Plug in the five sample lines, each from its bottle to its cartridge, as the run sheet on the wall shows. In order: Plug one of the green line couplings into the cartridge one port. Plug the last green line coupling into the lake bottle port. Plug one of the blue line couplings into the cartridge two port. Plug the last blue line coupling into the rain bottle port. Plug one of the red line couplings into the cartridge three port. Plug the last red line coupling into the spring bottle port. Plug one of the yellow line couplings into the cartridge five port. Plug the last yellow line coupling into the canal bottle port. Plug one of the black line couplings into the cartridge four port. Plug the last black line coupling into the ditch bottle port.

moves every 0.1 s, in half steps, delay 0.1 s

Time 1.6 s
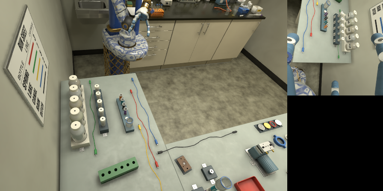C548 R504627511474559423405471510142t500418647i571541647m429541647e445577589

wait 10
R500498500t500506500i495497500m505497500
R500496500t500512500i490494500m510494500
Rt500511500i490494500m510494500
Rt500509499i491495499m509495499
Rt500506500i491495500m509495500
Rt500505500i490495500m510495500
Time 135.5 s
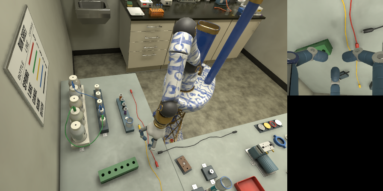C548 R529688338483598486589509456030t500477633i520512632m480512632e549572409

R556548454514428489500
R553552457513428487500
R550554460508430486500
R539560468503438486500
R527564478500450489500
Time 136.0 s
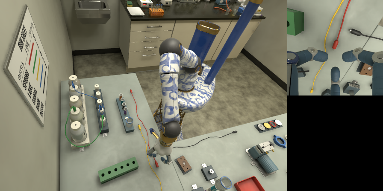C548 R543701327500600494598501518030t500477633i520512632m480512632e537589397

R513542490499472493500
hold
R500500500
hold
R499504501500500500500
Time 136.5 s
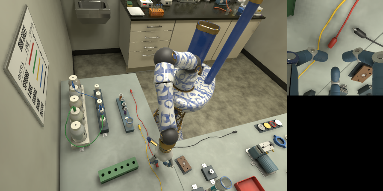C548 R545709325506600494594497535030t500477633i520512632m480512632e533599394

R492530511500498500500
R487556519500496500500
R487562516
R494550509499498501500
R499538504
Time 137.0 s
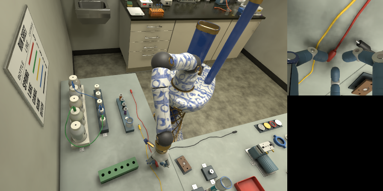C548 R543719327506600494593497537030t500477633i520512632m480512632e531603392

R501528501
R500516500
hold
hold
hold
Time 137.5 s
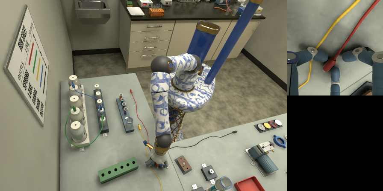C548 R543724328505600494593497538030t500477633i520512632m480512632e531607390

hold
Rt500505500i496497500m504497500
hold
Rt500504500i496497500m504497500
Rt500504500i496498500m504498500
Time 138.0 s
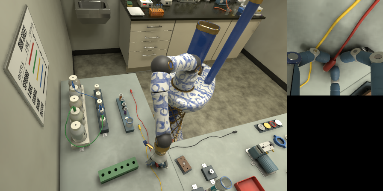C548 R543724328505600494593498538022t500481632i516509632m484509633e531606390

Ri496498500m504498500
Rt500501500i496498500m504498500
Rt500498500i496498500m499500500
Ri496498500
Ri496497500
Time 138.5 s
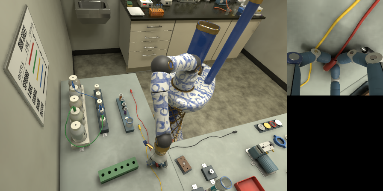C548 R543724328505600494593498538015t500482633i511507633m486508633e531606390

Ri496497500
Ri495497500
Ri495497500
Ri495497500
Ri495497500
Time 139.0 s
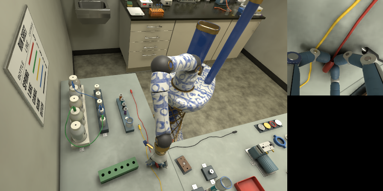C548 R543724328505600494593498538012t500481633i505503633m485508633e531606390

Rt500503499i498499498m503499499
Rt500505498i496498496m506497497
Rt500506500i498499500m504498500
Rt500500501m504498501
hold
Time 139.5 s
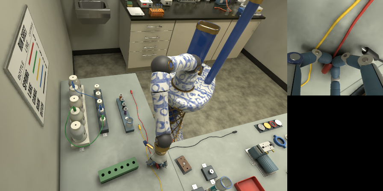C548 R543724328505600494593498538005t500485633i502502633m488507633e531606390

Ri499499499m505497499
Rt500500499m505496499
Rm506496499
hold
Rm506496498
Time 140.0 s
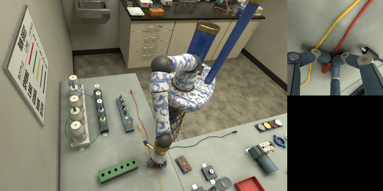C548 R543724328505600494593498538004t500482633i503500634m491505635e531606390

Rm507496498
hold
Rm507495498
Rt500503498i496500497m505497496
Rt500506497i492498494m508495493
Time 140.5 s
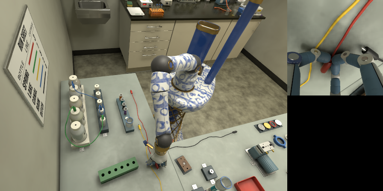C548 R543724327505600494593498538004t500482633i504500634m494504635e531606390

Rt500509495i488496491m511493490
R500498500t500507497i490497494m509494493
R500494500t500504498i493499496m506496495
R500484500
R500474500
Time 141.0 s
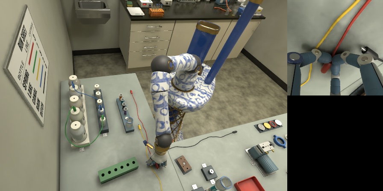C548 R543723328505600494593498538003t500484633i504499634m494504634e531606391

R500464500
R500456500m507495495
R500460500
R500480500
R501494499
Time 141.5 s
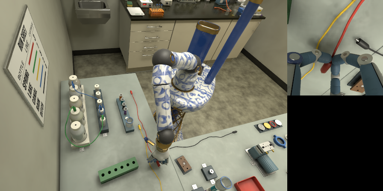C548 R543714328505600494593498538003t500484633i504499634m494504635e531600394

hold
hold
hold
hold
R499462521501512499500
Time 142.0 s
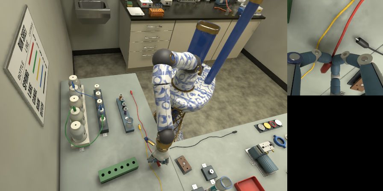C548 R543714327505600494593498538003t500484633i504499634m494504635e532600394

R498424545501526499500
R497412575503540500500t500505497i492498495e514414572
R498422593506550497500i491498494m508495493e521412582
R497428603504558496500t500506496i490497493m509494492e531410589
R497430606504560496500t500507496m510494492e545414591
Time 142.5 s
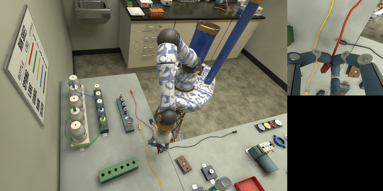C548 R543697344505600494600496507002t500484633i504499634m494504634e535584407

R494430606506560494500i488496492m511493492
R491428603506562494500t500508496i488496491m512493491
R478424596506564494500
R466420587506566494500t500508495
R446416573506566494500
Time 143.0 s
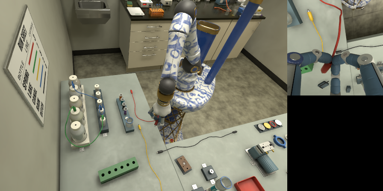C548 R539678370505600493588493453002t500484633i504500634m494504634e551563431

R430418557506564494500
R416420549506560494500
R410424549504556496500
R412430556506554497500
R414434565504552499500
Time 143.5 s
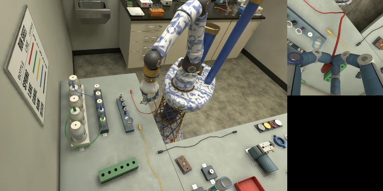C548 R520657384505600493551492414002t500484633i504500634m494504634e566557441

R419436574503548497500
R427438583503546497500
R437442593504544499500
R446446598504542499500
R454450604503540497500
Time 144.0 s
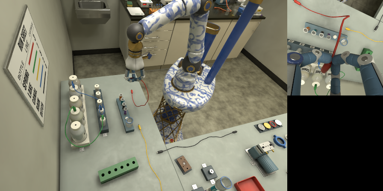C548 R501641406505600494511493401002t500484633i504500634m494504634e568556444

R462454608503540497500
R469458612504540499500
R473460613506542497500
R479464616504546496500
R483470612503546497500
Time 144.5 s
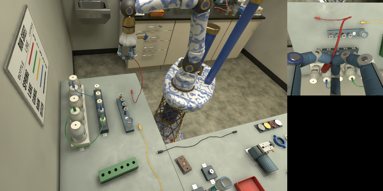C548 R493629435505600494473495404002t500484633i504500634m494504634e570556448

R492482571503530497500
R499494524
Rt500507496i489496492m510493492
Rt500505497i491498494m507495494
R500500500501500501500t500504498i492498496m507495495
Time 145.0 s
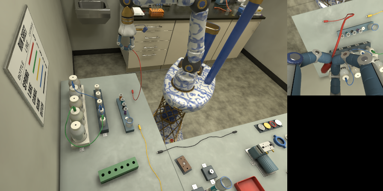C548 R491626447506600494456497410002t500484633i504500634m494504634e569556450

hold
Ri492498495
R500498506500504500500
R499488544501528499500
R497478583503552497500
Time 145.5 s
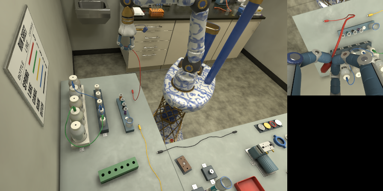C548 R491626448505600494454497411002t500484634i504500634m494504635e569556450

R494476600503566494500e489504528
R490476591503568494500t500505497m508495494e482506533
R471480581503570497500t500506496i490497493m509494493
R451486570501568504500m510494492
R434506539497564517500t500507496i489496492m511493492
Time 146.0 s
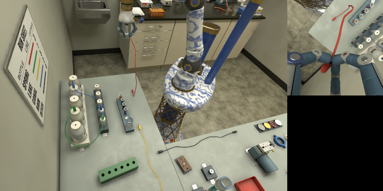C548 R487620472504600493412500453002t500484633i504500634m494504635e565557457

R427526506493560530500t500508495i488496491m511493491
R435542470492560537500i487495490m512492490
R446552447489558540500
R457556433488558541500t500508495
R461558428488558541500
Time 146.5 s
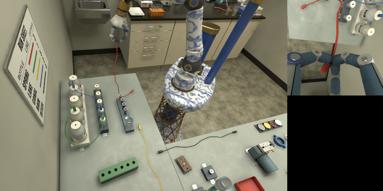C548 R469629468472596491404473506002t500484633i504500634m494504635e564558457

R462560427485556541500
R462562427481552543500
R467560428478546543500
R468558430476542541500
R472560423468536541500
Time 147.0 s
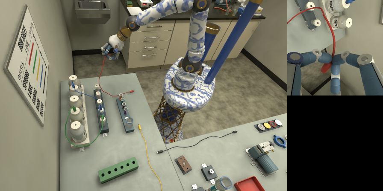C548 R458644450438578498433448553002t500484633i504499634m494504635e569556450

R474564413459530544500e449516472
R484564417454524544500e432524481
R493560415448514542500
R502556421442508539500
R508556421438502535500
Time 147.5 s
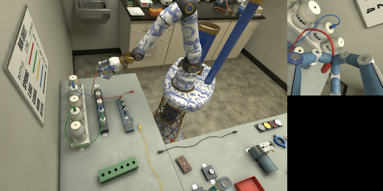C548 R452659429413548488466459585002t500484633i504499634m494504635e554561445

R509560419438498535500
R508568418440498533500
R504572436454500525500
R498570459470500516500
R497548480486500509500
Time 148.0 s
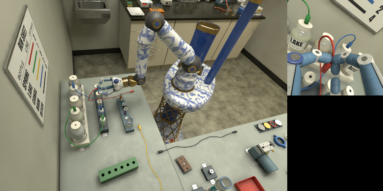C548 R452675410405516474473497596002t500484633i504499634m494504635e522584447

R499524493494500503500i488496491m511493491
Rt500506496i490497493m509494493
Rt500504497i492498495m507495494
hold
hold
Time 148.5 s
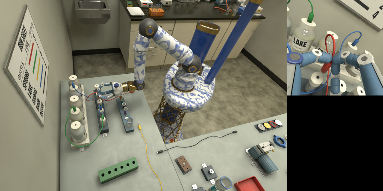C548 R452680409404512473473500596002t500484633i504499634m494504635e515594447

R499510499499500499500
R499522499
R499526499499500499500
R500520500
R500514500
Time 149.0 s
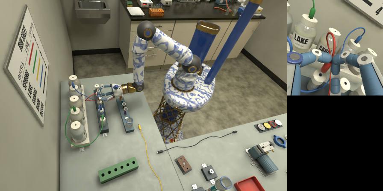C548 R452684409405513473473501596002t500484633i504499634m494504635e514597447

R500512500
R500512500
R500514500t500505497
R500514500t500506497i490497494m508494494
Ri489497493m509494493
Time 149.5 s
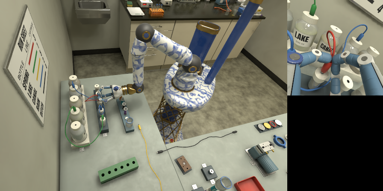C548 R452686409405512473473502596002t500484633i504499634m494504635e512600446

R500508500t500507496i489496492m510493492
Rt500508495i488496491m511493491
Rt500511493i484494487m514491487
R500516500t500517488i477490477m522486477
R501524501t500523482i471486465m528483466
R500528503t500523482i471486465m527483466
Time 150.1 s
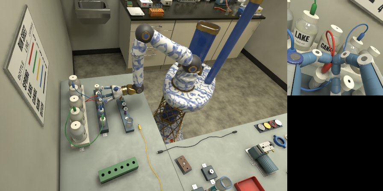C548 R452687408405512473473502596001t500485633i504499633m496504634e511601446

R500530503
R499524501i472488467m523483468
R500524503i472488469m522483469
R501522504i472488468
R503520503
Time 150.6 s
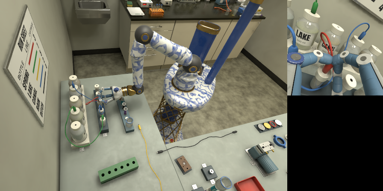C548 R452688408405511473473502596000t500487632i503498632m501506632e510603446

R501516504m521482469
R501512504501500499500
R499508504
R499504504t500522483m518480469
R499500504
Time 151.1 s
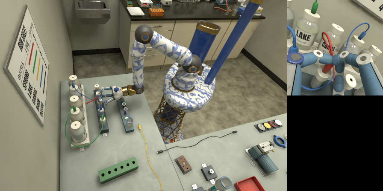C548 R452688408405512473473503596001t500487632i503497632m505507632e511602446

R500498503
R500498503
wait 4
R499498501t500519485i475489472m519482472
Rt500509492i490498487m506491486
R503494503t500496499i510509498m487502497
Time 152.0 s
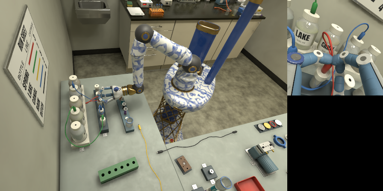C548 R452688409405513473473502596002t500487632i503497632m504509632e511601446

R510490504t500491502i517513501m479506501
R527482510t500490502i519514502
R540482517501500496500i511509503m486500503
R534484525512500476500t500498500i504503501m493498501
R524488529525500454500
